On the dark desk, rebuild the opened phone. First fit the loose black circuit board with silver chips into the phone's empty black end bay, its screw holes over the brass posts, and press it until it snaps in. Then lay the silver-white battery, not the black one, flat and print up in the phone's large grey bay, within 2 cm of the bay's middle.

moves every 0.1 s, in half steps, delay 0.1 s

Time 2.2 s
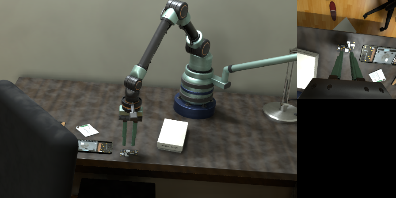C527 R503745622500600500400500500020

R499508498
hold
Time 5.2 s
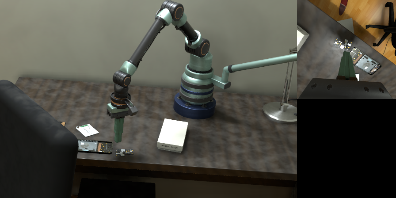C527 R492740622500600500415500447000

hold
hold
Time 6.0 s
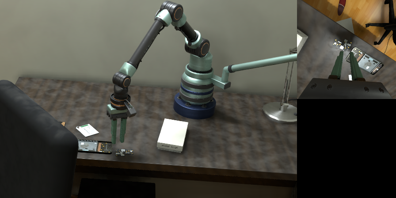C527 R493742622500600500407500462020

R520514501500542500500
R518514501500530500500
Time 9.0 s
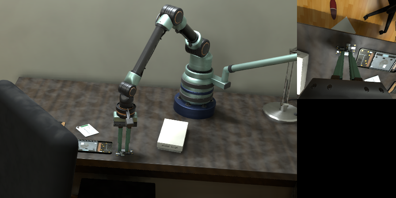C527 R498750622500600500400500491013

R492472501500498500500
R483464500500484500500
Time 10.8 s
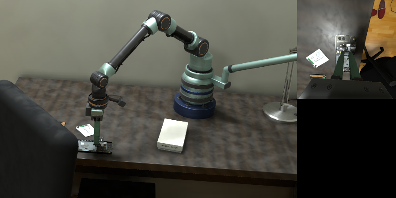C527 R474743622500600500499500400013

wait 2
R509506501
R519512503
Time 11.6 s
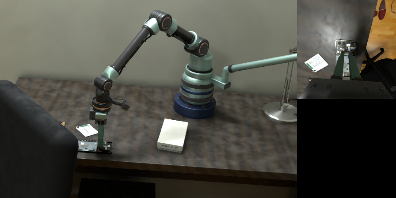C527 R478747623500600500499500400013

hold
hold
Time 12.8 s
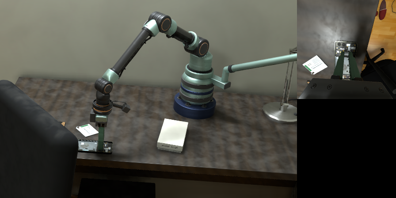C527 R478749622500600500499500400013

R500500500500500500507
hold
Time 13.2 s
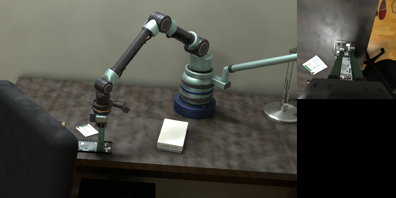C527 R478749622500600500499500400020

hold
R496482506
R493464514500504500500
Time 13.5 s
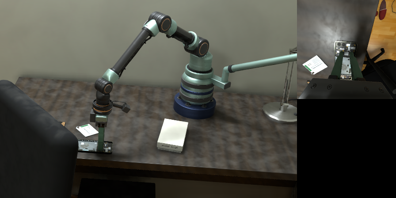C527 R478749622500600500499500400020

R486458525500516500500
R483466537500530500540
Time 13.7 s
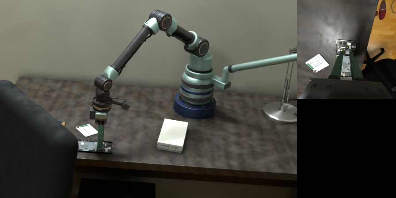C527 R477745624500600500498500400020

R478476546500542500540
R475484549500550500540
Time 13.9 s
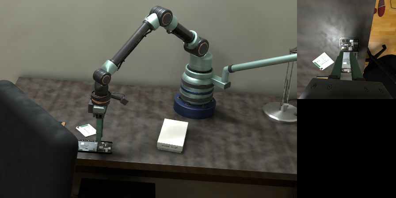C527 R476742627500600500488500401020

R473492550500554500536
R474496552500554500500
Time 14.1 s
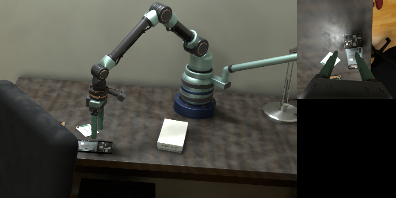C527 R474740631500600500476500403056

R474502552500554500500
R474508552500552500500
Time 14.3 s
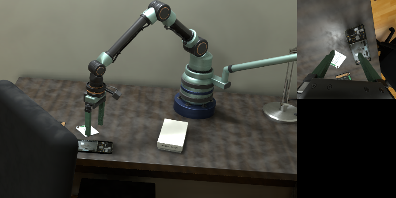C527 R471739636500600500457500410077

R475516549500546500500
R478522546500540500500
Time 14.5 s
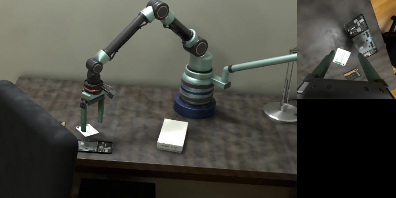C527 R467740643500600500437500423077

R482528535500530500500
R488528524500520500500
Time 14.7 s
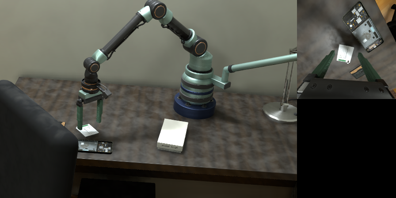C527 R465742648500600500426500433077

R492522512
R496514506500502500500
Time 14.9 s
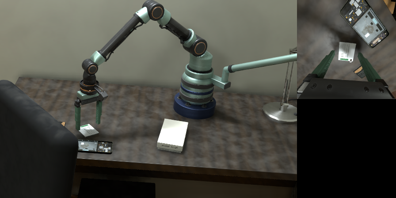C527 R463745651500600500421500439077

hold
hold
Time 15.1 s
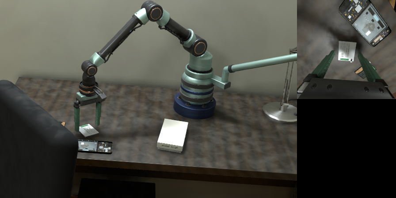C527 R463747651500600500420500440077

hold
R503508497
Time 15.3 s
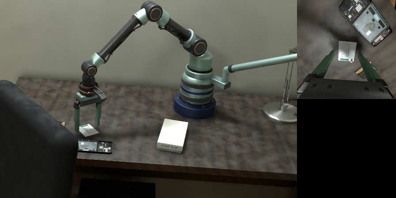C527 R463747651500600500420500440077

R505518496
R503516497
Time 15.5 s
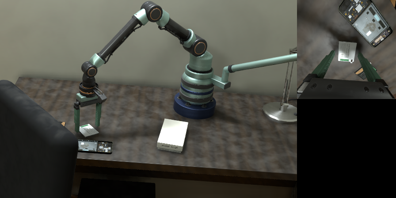C527 R463748651500600500420500440077

R502508499
R500502500
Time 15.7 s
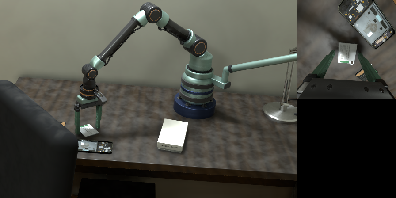C527 R463750651500600500420500440077

R500502500500500500477
hold
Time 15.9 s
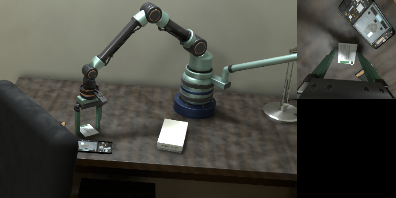C527 R463750651500600500420500440077

hold
hold
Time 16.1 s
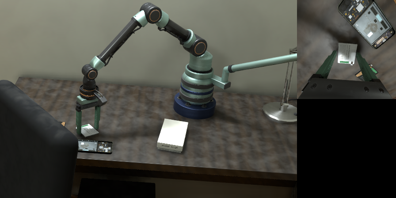C527 R463750651500600500420500440058

hold
hold
R500500500500500500494
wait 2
R500482496
R500466489500498500500
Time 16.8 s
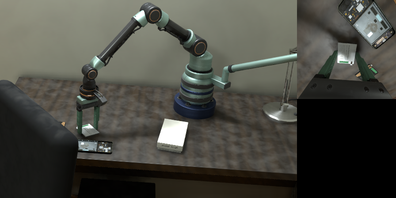C527 R463750651500600500420500440058

R500460478500484500500
R501466470500470500500
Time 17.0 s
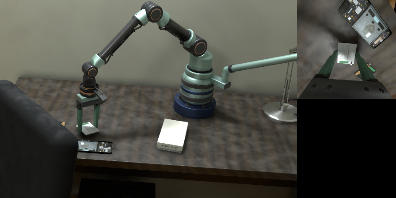C527 R463747650500600500420500439058

R502474462500456500500
R501482461500450500500
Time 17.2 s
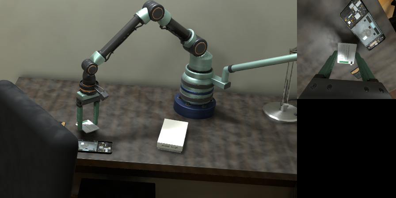C527 R464743647500600500427500432058

R502488458500446500500
R501494454500446500500
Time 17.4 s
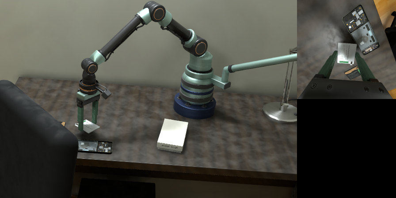C527 R464741644500600500437500423058

R501498454500446500500
R501500454500446500500
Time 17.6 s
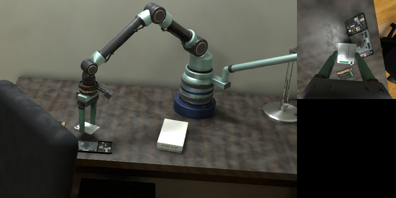C527 R464740638500600500457500410058

R502504456500452500500
R502508456500460500500
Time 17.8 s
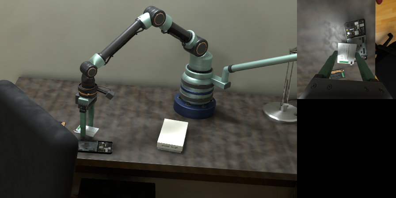C527 R464740633500600500475500403058

R501514459498472501500
R500518463498482501500
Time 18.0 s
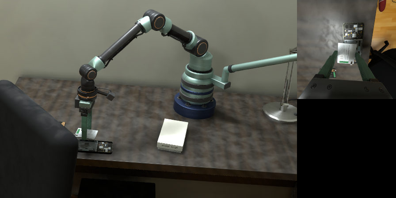C527 R464741629500600500490500400058

R501516476500490500500
R500512489
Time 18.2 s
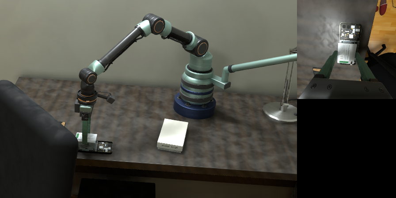C527 R464743625500600500498500400058

hold
hold
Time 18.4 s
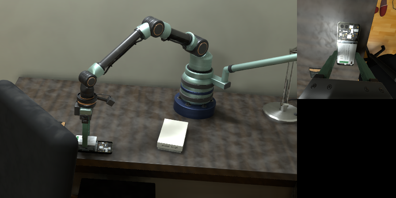C527 R465744623500600500500500400058

R500500500
hold
hold
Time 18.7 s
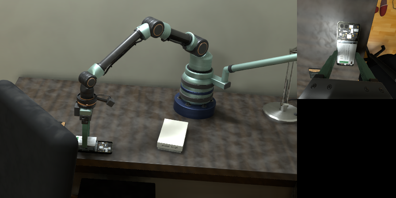C527 R464744623500600500499500400058

R500506500
R503512501
R503514501
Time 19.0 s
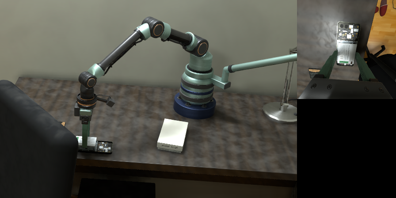C527 R464745623500600500499500400058

R501512502
R500510500
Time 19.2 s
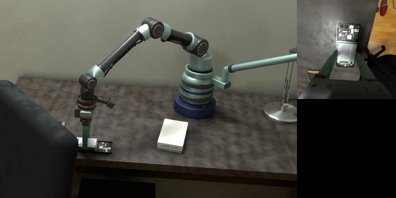C527 R465746624500600500499500400058

hold
hold
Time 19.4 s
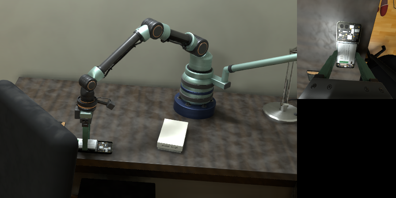C527 R465747624500600500499500400058

hold
R500500500500500500510
R500500500500500500505
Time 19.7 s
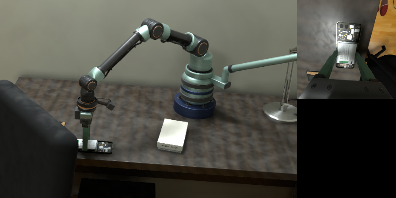C527 R465748623500600500499500400058

hold
hold
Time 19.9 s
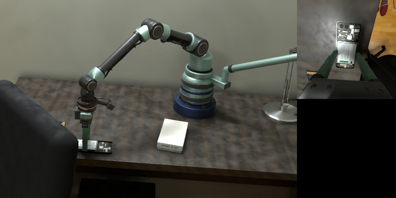C527 R465748623500600500499500400063

R500494500
R500480500
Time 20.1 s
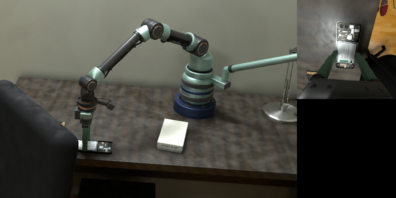C527 R465748623500600500499500400063

R500460500500500500517
R500440500
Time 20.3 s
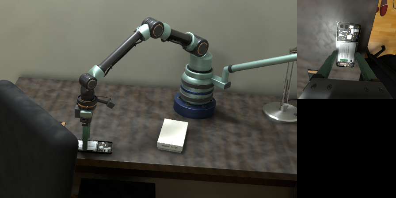C527 R465745623500600500499500400063

R500430500
R500428500
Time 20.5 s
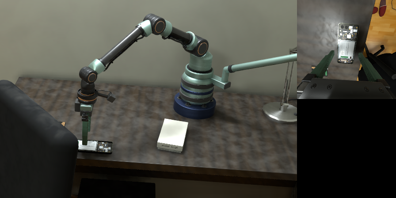C527 R465738623500600500499500400080

R500438500
R500458500
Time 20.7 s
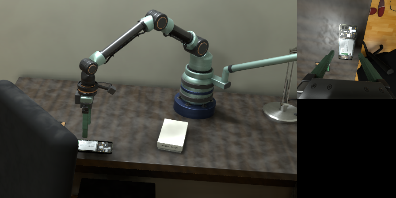C527 R465731623500600500499500400080

R500476500
hold
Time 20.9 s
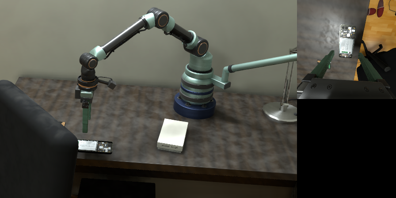C527 R465727623500600500499500400080

hold
hold
